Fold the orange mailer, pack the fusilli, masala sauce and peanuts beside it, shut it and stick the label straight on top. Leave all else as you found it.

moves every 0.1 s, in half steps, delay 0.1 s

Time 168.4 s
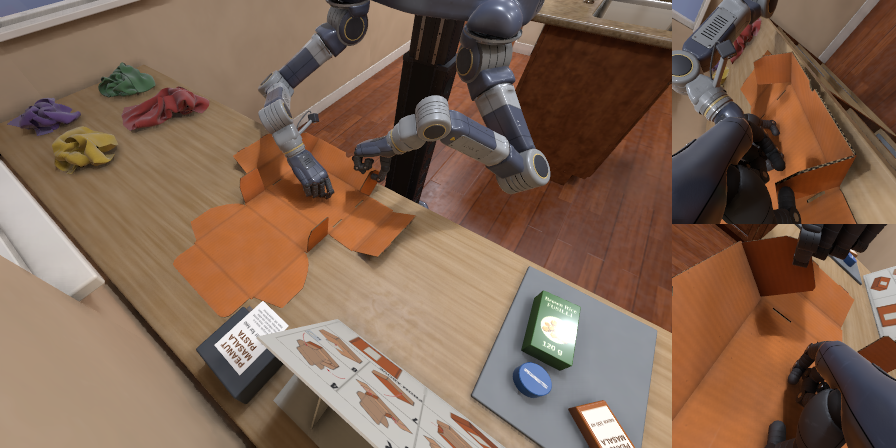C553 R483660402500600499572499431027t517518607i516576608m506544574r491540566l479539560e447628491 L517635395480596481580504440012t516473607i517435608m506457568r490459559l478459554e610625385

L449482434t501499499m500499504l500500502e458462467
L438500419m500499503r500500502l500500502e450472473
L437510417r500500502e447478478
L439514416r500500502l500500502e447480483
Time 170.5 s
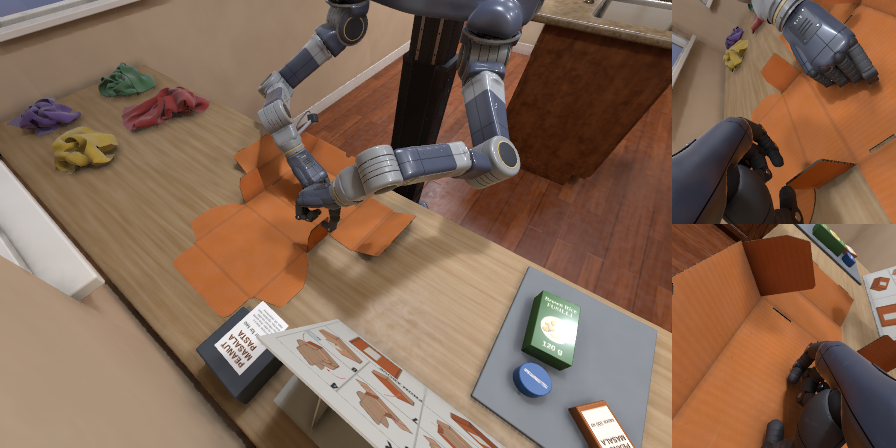C553 R483660402500600499572499431027t519518606i516576607m506544574r491540566l479539560e447628491 L486636354481596482580504440012t517472606i517434608m506457574r490459566l478460559e581610375

L495508497500502500500t500495500i501506499
Rt501498499 L487526491500508500500
L484538490500510500500i501505500
Rt500499499 L491538497i500505500
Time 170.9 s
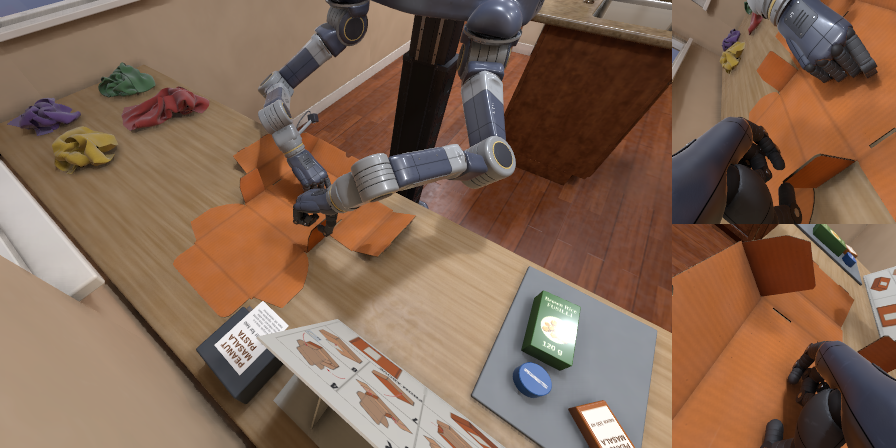C553 R483660402501600499572499431027t520518606i516576607m506544574r491540566l479539560e447628491 L484641352480597483577504436005t517467606i518439608m507457574r490459566l478460559e577611376

L498528499i500505500
Lt500499500i500505500
Ri500499502 L501502502t500497500i500505500
Rt499499499 Lt500496500i500505500
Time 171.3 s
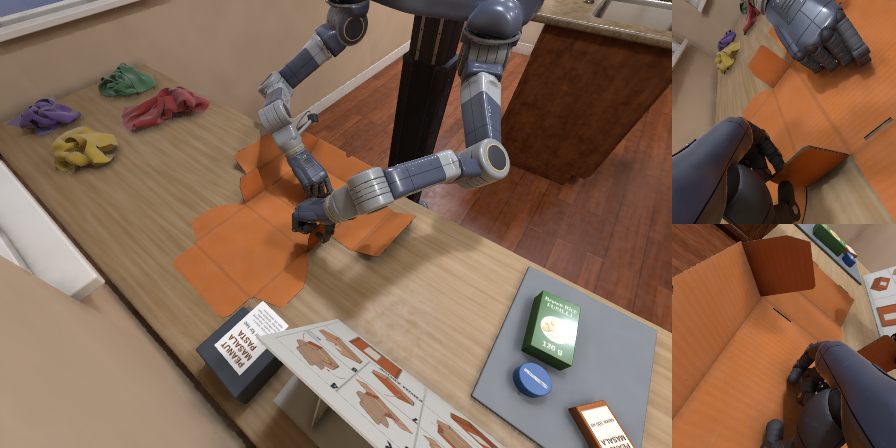C553 R483660402501600499572499431027t520518606i516576607m506544574r491540566l479539560e447628491 L483645352480596483576504436000t517466606i519445608m507457574r490459566l478460559e577613377

Li500505500
Lt500497500i500503500
Rt499499499 Lt501498498i501504497
Lt502489493i503511492m500500498r500500498l501500498
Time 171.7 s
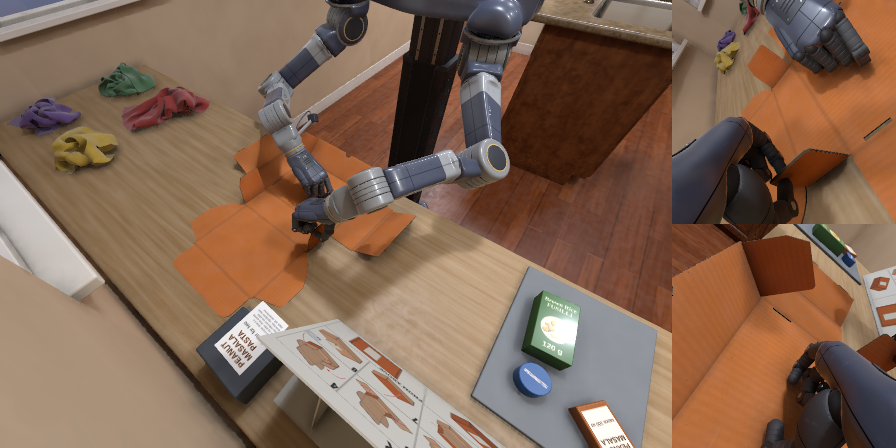C553 R483660402501600499572499431027t519518606i516576607m506544574r491540566l479539560e447629491 L483645352480596483576504436000t517463607i519448609m507457574r490459566l478460559e577613377

Rt499499499 Lt503481487i505518485m500500497r500500497
Ri500499502 Lt503479485i505520484m500500497l501500497
Rt499499499 Lt503478485i505521483m500500497r500500497
Lm500500497r500500497l500500498
